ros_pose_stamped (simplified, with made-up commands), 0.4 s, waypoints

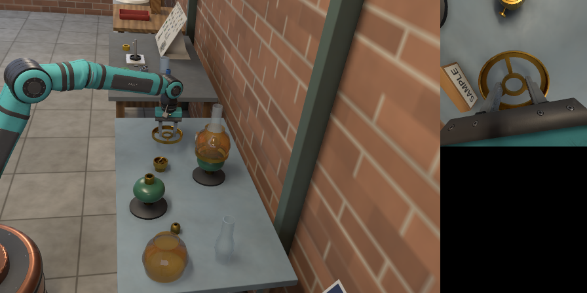R 791 392 76, 0 0 -100, -100 1 0, 49. Camera 640 -1145 1001, 21 82 -53, 98 -17 12
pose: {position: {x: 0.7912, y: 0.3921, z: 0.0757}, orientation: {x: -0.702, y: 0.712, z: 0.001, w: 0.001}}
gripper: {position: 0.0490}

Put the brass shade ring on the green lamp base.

pose: {position: {x: 0.7613, y: 0.2665, z: 0.1636}, orientation: {x: -0.779, y: 0.627, z: -0.002, w: 0.000}}
gripper: {position: 0.0390}
